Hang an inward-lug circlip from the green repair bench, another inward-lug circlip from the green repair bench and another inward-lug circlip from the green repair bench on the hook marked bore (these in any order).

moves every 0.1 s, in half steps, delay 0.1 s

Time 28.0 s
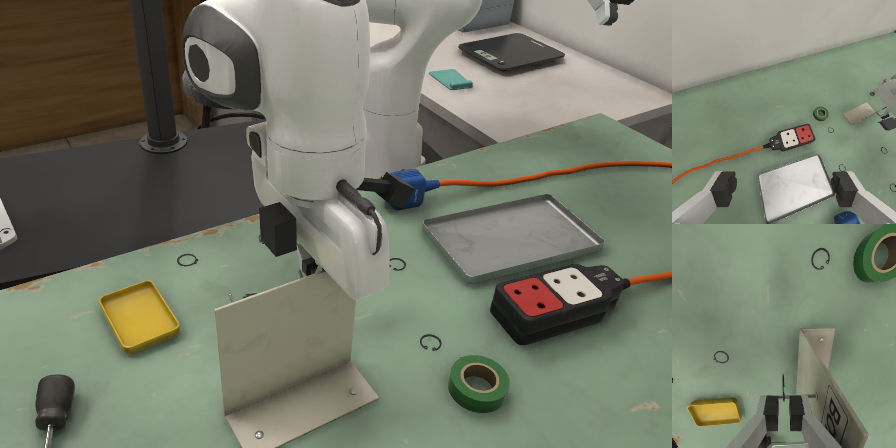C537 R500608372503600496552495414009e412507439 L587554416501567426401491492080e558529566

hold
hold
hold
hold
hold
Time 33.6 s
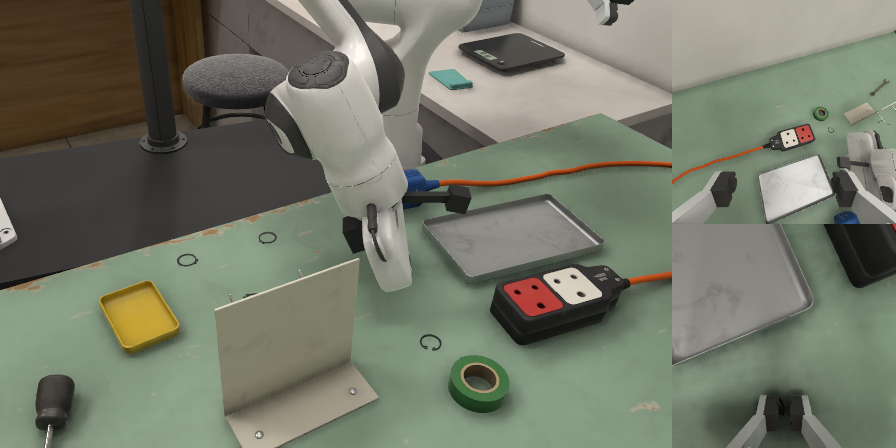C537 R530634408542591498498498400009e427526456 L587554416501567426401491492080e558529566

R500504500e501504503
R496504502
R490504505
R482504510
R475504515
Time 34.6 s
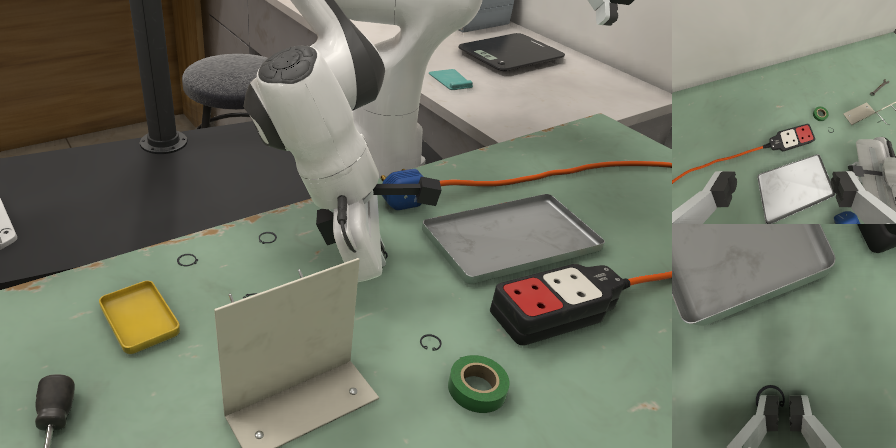C537 R520634413542591498498499400009e422521459 L587554416500567426401491492080e558529566

R450504528
R451504531
R452504529
R452504529500500504500
R452504529
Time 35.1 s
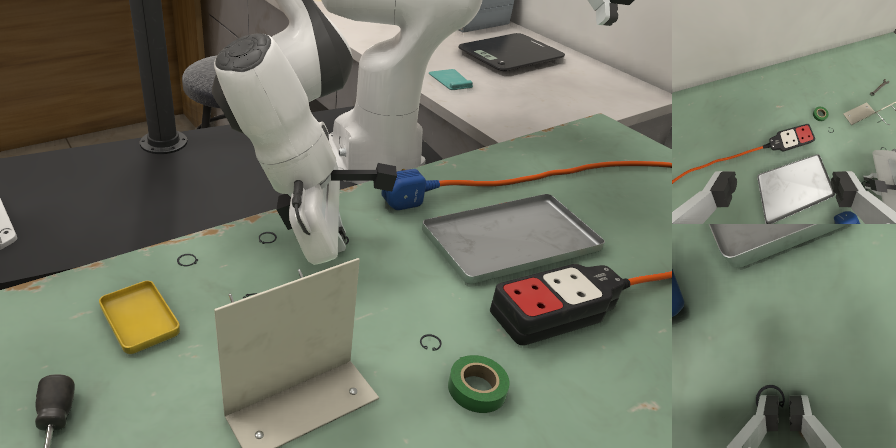C537 R507634421542591498498499400009e415515463 L587554416500567426401491492080e558529566

R450504528
R450504528e472486516
R453504528
R455504529
R457504525
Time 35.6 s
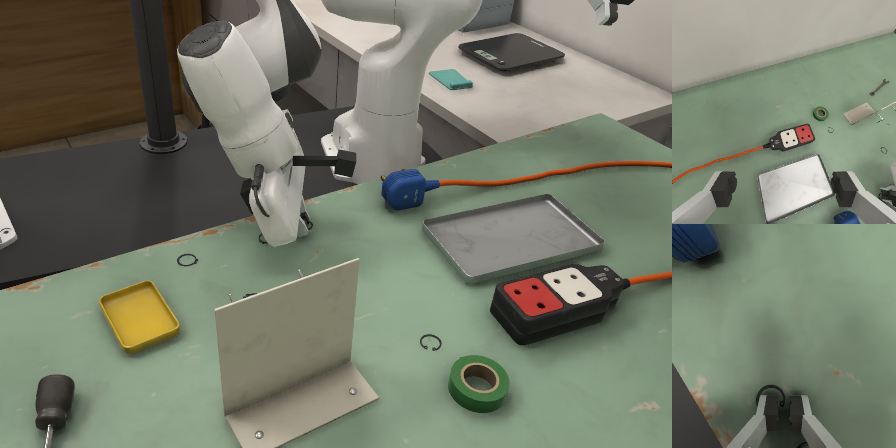C537 R495634429541591498498499400008e407511465 L587554416500567426401491492080e558529566

R462504524
R468504518
R475504515500500504500
R481504512e487498511
R486502508e488502516
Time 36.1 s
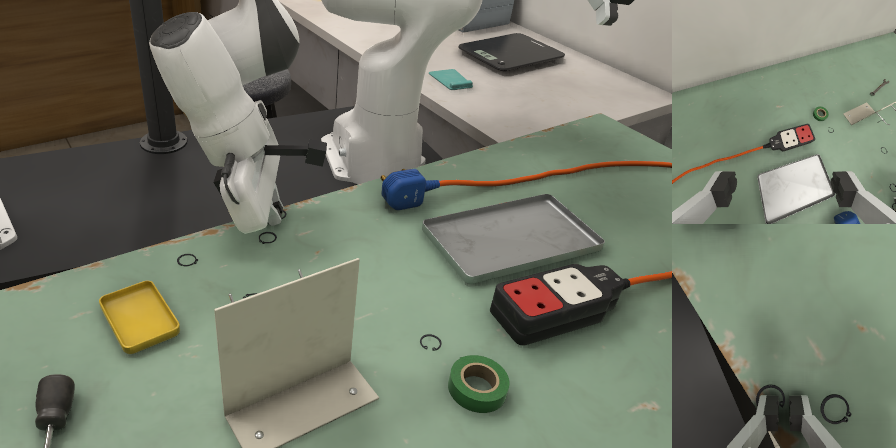C537 R485634434540591497497498400008e402507465 L587554416500567426401491492080e558529566

hold
R499498502
R500494500
R500490500498498499500
R500490500491496499500
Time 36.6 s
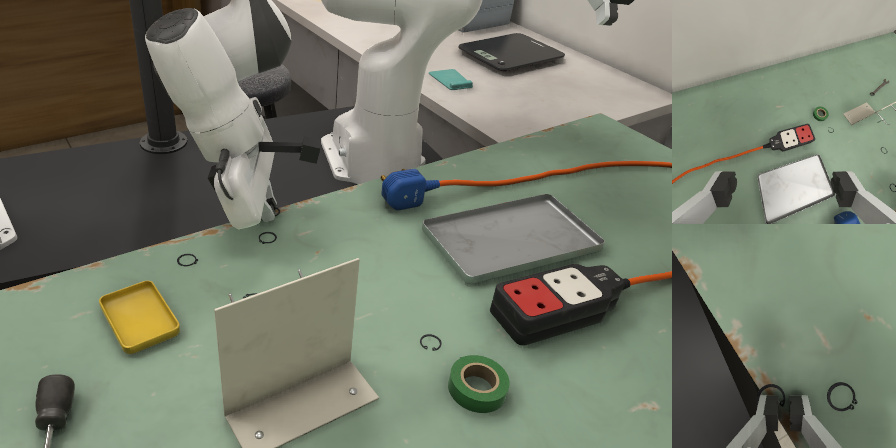C537 R483634436539592498497498400009e400507467 L587554416500567426401491492080e558529566

R500490504480496502500e488506523
R498492508473494502500e483516543
R498492508468492502500e480520553
R499494506467490504500e471528564
R498494508468492502500e465536573
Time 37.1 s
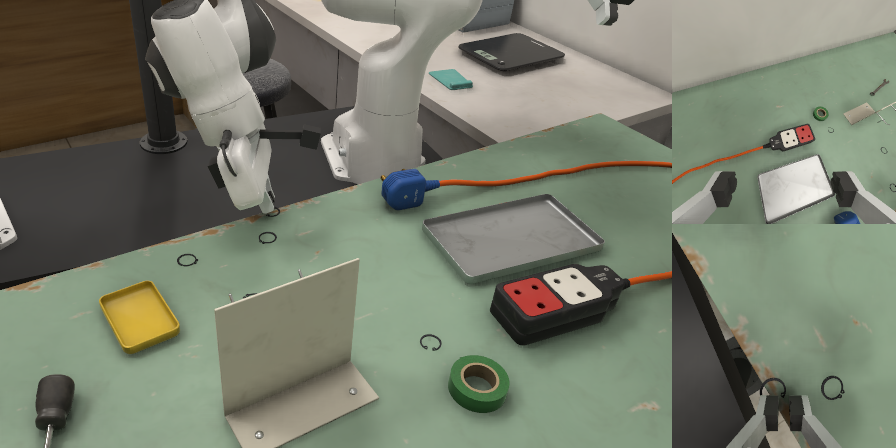C537 R483631436538591482503480402009e396509474 L587554416500567426401491492080e558529566

R499494506479494499500e480518537
Re500494493
Re511484474
Re510482471
Re508484475
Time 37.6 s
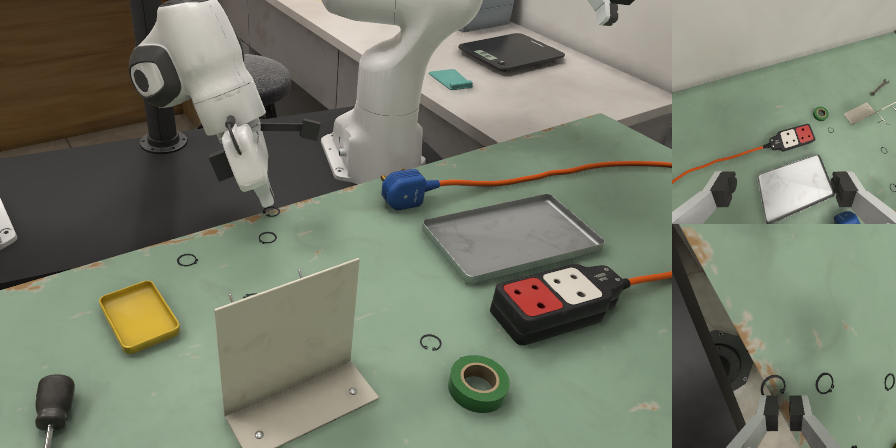C537 R483630438538588471507465406009e392512481 L586554416500567426401491492080e558529566

R498500499497500501531e501494491
R497500505486496501500
R496498507473492502500
R497496510466490503500
R498496508466490503500
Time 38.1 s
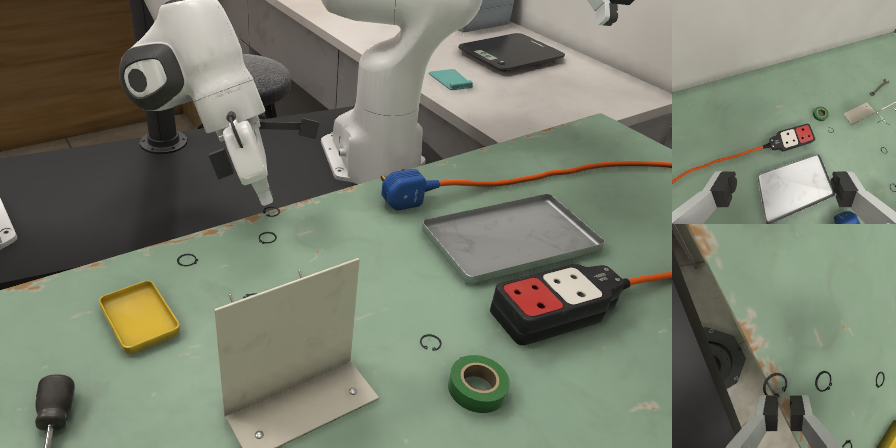C537 R482630438538585462511456411019e389516487 L587554416500567426401491492080e558529566

R497498510467490501500
R498498508467492501500
R498498508466492503500e445582553
R498500508466490503500
R496500507468490502500
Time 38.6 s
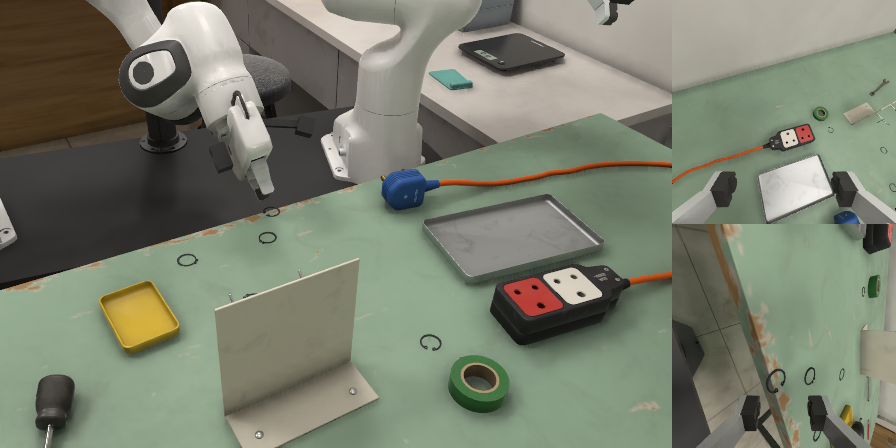C537 R481630441540570441519430431040e373538507 L587554416500567426401491492080e558529566

R495500509470492503500
R497500505473494502500
R498500503478494501500
R498500503486496501500
R499500502492496502500
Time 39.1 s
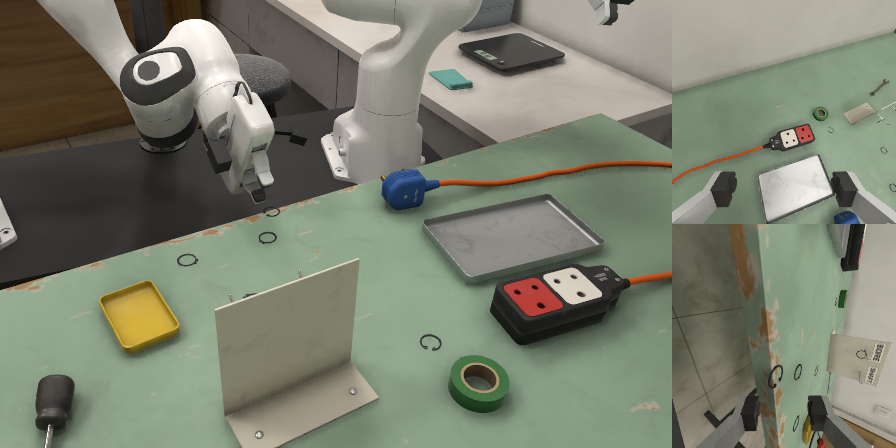C537 R481630442544553427525415453040e361558514 L587554416500567426401491492080e558529566

R501500503496498500500
hold
R500500500500500500500
hold
R500500500
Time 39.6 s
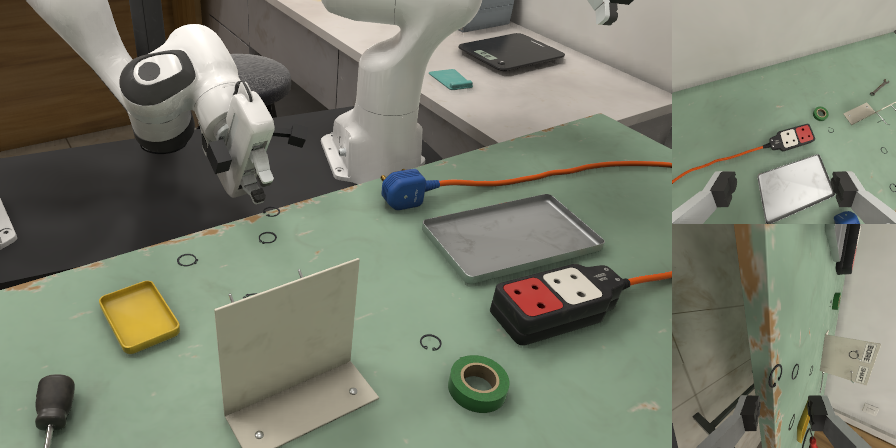C537 R481630443545550426526413457040e359561514 L587554416501567426401491492080e558529566

hold
R501502498
R504506493
R510508487
R511510486
R510510487
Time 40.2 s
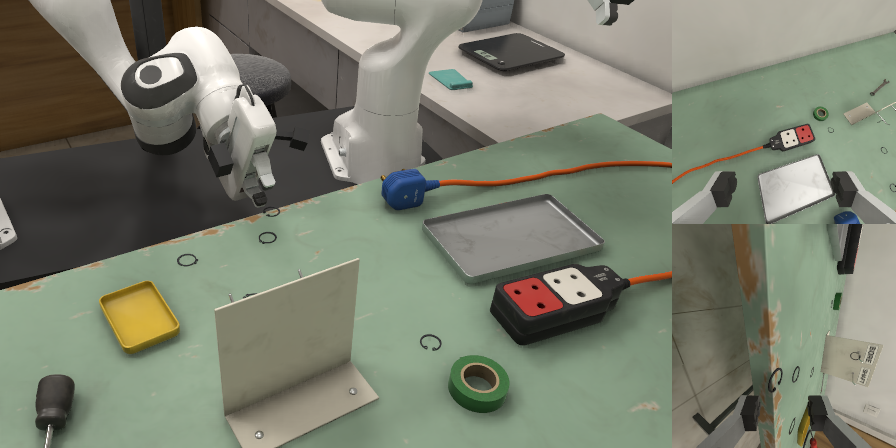C537 R482631441545550426526413457040e362561514 L587554416501567426401491492080e558529566

R506506490
R504504493
R502502497
hold
hold
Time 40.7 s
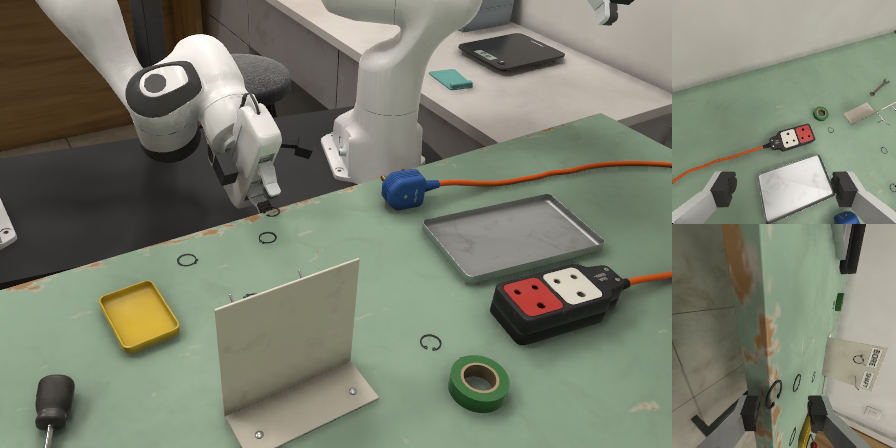C537 R483632439545550426526413457040e365562515 L587554416501567426401491492080e558529566

R500500500500500500460
hold
hold
hold
hold
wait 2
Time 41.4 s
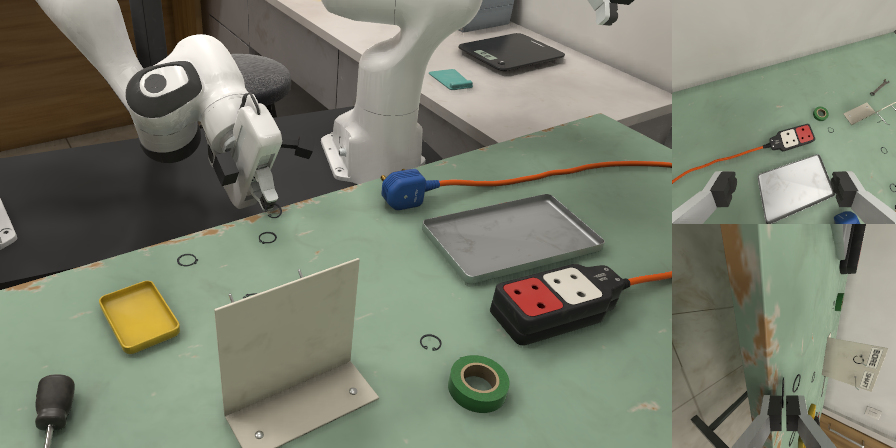C537 R483632439545550426526413457001e365562515 L587554416501567426401491492080e558529566

hold
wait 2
R501490487505500503500
R502476473512500507500
R505462456517500510500
R505456449522500513500
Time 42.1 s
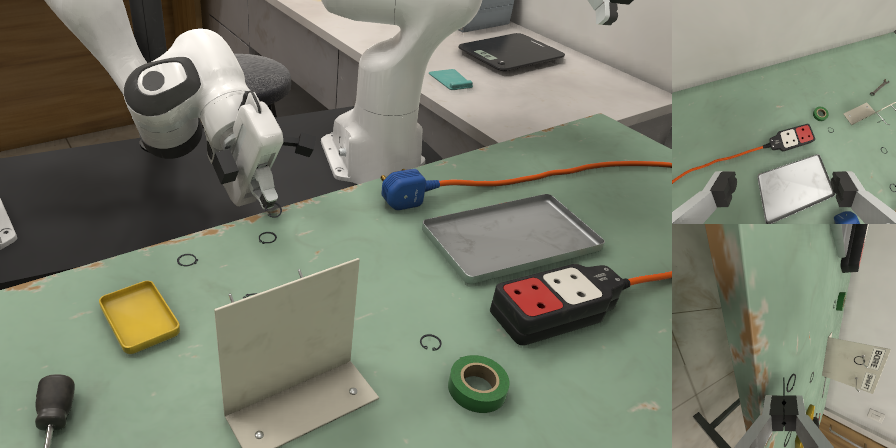C537 R484630436543554428528416454001e369555513 L587554416501567426401491491080e558529566

R508452437527502517500
R509452431529500518500
R511456427529500518500
R513462428532502517500
R513468428532502517500e538416387
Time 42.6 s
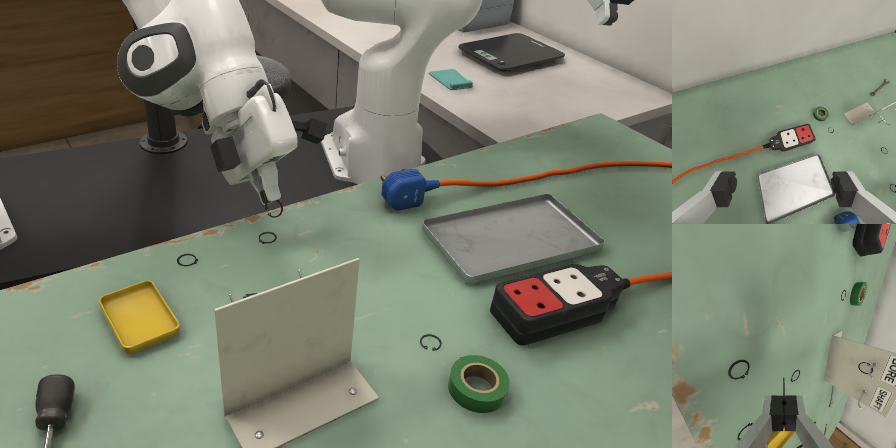C537 R486617419533576444540435435001e387520492 L586554416501567426401492491080e558529566

R512474426530502516500
R516480428530502516500
R517482426531502519500
R516484428531500519500
R516484430529500518500
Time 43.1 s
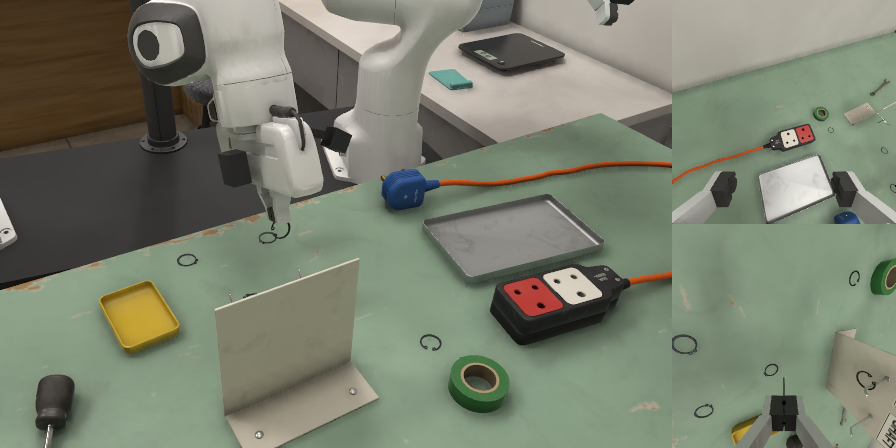C537 R489611399518594469548465420001e396502461 L587554416501567426401492491080e558529566

R514484434527500514500
R514486443523500512500
R509490454518502509500
R507494469512502507500
R502496485507500504500
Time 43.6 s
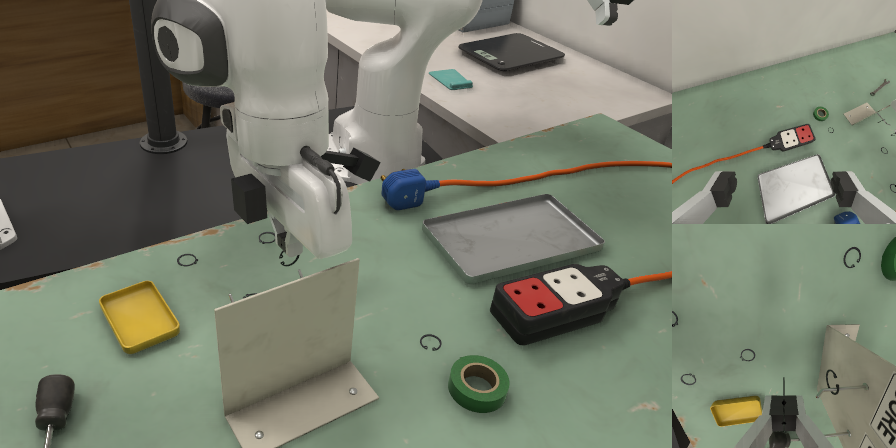C537 R493607382504600492551491415001e404502445 L587554416501567426401492491080e558529566

R501498494
R501500498
hold
hold
hold
